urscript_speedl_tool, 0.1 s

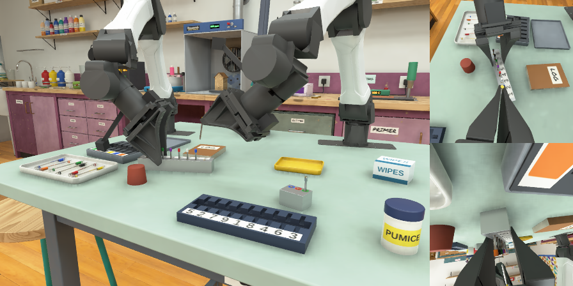R -121 182 638, 69 71 -14, 18 1 98, 30. L -17 91 601, -68 66 33, 54 14 83, 4. Camera 205, 0 23 97, 100 1 0

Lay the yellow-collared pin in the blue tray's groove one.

speedl(in_tool([0.000, 0.000, 0.000, 0.00, 0.00, 0.00]), a=5) # right
rq_move(188) # right
speedl(in_tool([-0.056, -0.059, -0.090, 0.24, -0.53, 1.07]), a=5) # left
rq_move(255) # left
